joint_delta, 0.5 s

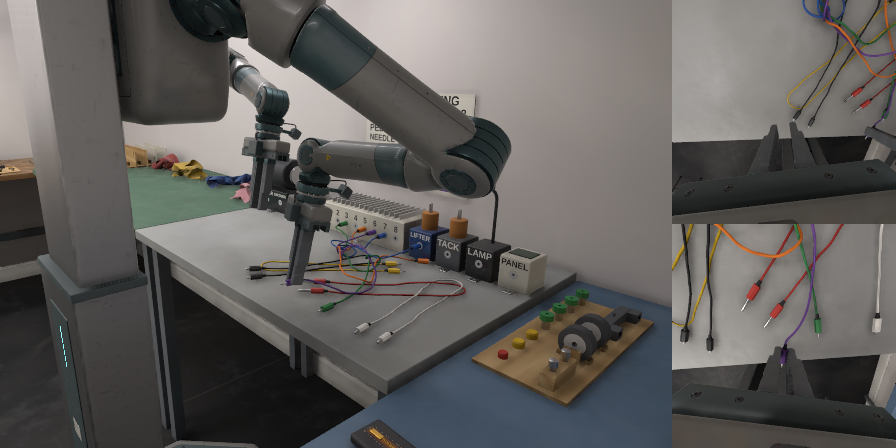R joints 46 41 -99 135 -129 84 112, 237 -146 60, -21 6 -98, -25 -97 0, 12. L joints 78 32 -113 133 -105 71 110, 319 116 156, -23 -3 -97, 13 -99 0, 22. Torso joints 874. Base. Camera -338 -924 460, 64 72 -28, 75 -66 0

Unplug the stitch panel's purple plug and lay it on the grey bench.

R476483492464474485492488 B500500500
